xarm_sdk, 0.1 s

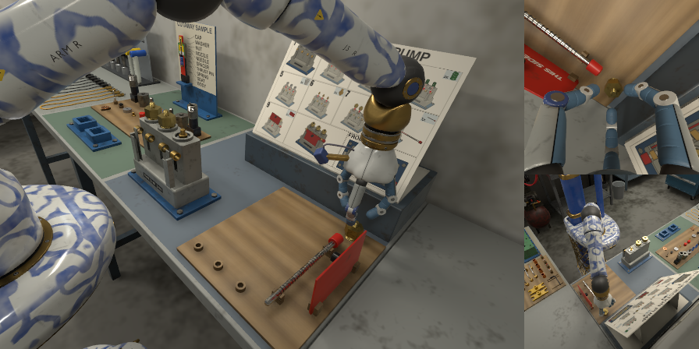R 573 -299 881, 0 0 -100, 99 17 0, 42, tips 0 -29 147, 25 14 146, -25 14 147. Base. Camera 110 -453 1237, 63 56 -54, 69 -72 7
arm.set_servo_cartesian([573.3, -299.3, 880.6, -179.9, 0.2, 99.5])
arm.set_gripper_position(249)
arm.move_thumb(0.0, -28.6, 146.5)
arm.move_index(25.4, 14.4, 146.2)
arm.move_middle(-24.7, 14.4, 146.6)
base.move(0.0, 0.0, 0.0)

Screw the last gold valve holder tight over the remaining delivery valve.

arm.set_servo_cartesian([575.6, -303.9, 878.4, -180.3, 0.4, 101.4])
arm.move_thumb(0.0, -28.7, 146.5)
arm.move_index(25.7, 14.1, 146.1)
arm.move_middle(-25.0, 14.5, 146.7)
base.move(0.2, 0.0, 0.0)
